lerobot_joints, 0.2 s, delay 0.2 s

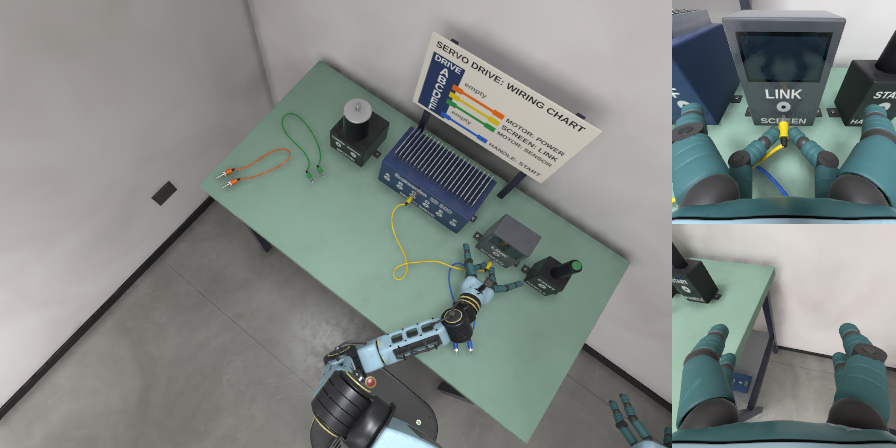R joints -19 32 28 131 53 -62 80, 480 -359 144, 83 19 -53, 22 -98 0, 112, tips 19 -66 131, 19 66 131, -19 66 131, -19 -66 131. L joints 6 9 -30 106 -34 -48 136, 587 108 72, 95 1 -31, 1 -100 0, 112, tips 19 86 120, 19 -86 120, -19 -12 133, -19 12 133. Torso joints 725. Base. Camera 132 296 1187, 24 20 -95, 62 -78 0
{"right_j1.pos": -19.2, "right_j2.pos": 31.8, "right_j3.pos": 28.5, "right_j4.pos": 130.9, "right_j5.pos": 52.7, "right_j6.pos": -61.7, "right_j7.pos": 79.9, "right_grip.pos": 100, "right_thumb_x.pos": 18.6, "right_thumb_y.pos": -65.9, "right_thumb_z.pos": 131.1, "right_index_x.pos": 18.6, "right_index_y.pos": 65.9, "right_index_z.pos": 131.1, "right_middle_x.pos": -18.6, "right_middle_y.pos": 65.9, "right_middle_z.pos": 131.1, "right_ring_x.pos": -18.6, "right_ring_y.pos": -65.9, "right_ring_z.pos": 131.1, "left_j1.pos": 5.7, "left_j2.pos": 8.9, "left_j3.pos": -30.3, "left_j4.pos": 105.9, "left_j5.pos": -34.4, "left_j6.pos": -47.6, "left_j7.pos": 135.9, "left_grip.pos": 100, "left_thumb_x.pos": 18.6, "left_thumb_y.pos": 85.7, "left_thumb_z.pos": 120.2, "left_index_x.pos": 18.6, "left_index_y.pos": -85.8, "left_index_z.pos": 120.3, "left_middle_x.pos": -18.6, "left_middle_y.pos": -11.7, "left_middle_z.pos": 133.0, "left_ring_x.pos": -18.6, "left_ring_y.pos": 11.7, "left_ring_z.pos": 133.3, "t1.pos": 724.8, "forward.pos": 0.0, "left.pos": 0.0, "turn_left.pos": 0.0}

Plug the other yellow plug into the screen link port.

{"right_j1.pos": -19.2, "right_j2.pos": 31.9, "right_j3.pos": 28.4, "right_j4.pos": 130.8, "right_j5.pos": 52.7, "right_j6.pos": -61.7, "right_j7.pos": 79.9, "right_grip.pos": 100, "right_thumb_x.pos": 18.6, "right_thumb_y.pos": -65.8, "right_thumb_z.pos": 131.2, "right_index_x.pos": 18.6, "right_index_y.pos": 65.7, "right_index_z.pos": 131.2, "right_middle_x.pos": -18.6, "right_middle_y.pos": 65.7, "right_middle_z.pos": 131.2, "right_ring_x.pos": -18.6, "right_ring_y.pos": -65.7, "right_ring_z.pos": 131.2, "left_j1.pos": 7.0, "left_j2.pos": 10.2, "left_j3.pos": -30.0, "left_j4.pos": 105.1, "left_j5.pos": -31.2, "left_j6.pos": -46.3, "left_j7.pos": 134.5, "left_grip.pos": 100, "left_thumb_x.pos": 18.6, "left_thumb_y.pos": 85.3, "left_thumb_z.pos": 119.9, "left_index_x.pos": 18.6, "left_index_y.pos": -86.0, "left_index_z.pos": 120.1, "left_middle_x.pos": -18.6, "left_middle_y.pos": 3.9, "left_middle_z.pos": 126.1, "left_ring_x.pos": -18.6, "left_ring_y.pos": -3.8, "left_ring_z.pos": 126.6, "t1.pos": 724.8, "forward.pos": 0.1, "left.pos": -0.1, "turn_left.pos": 0.0}
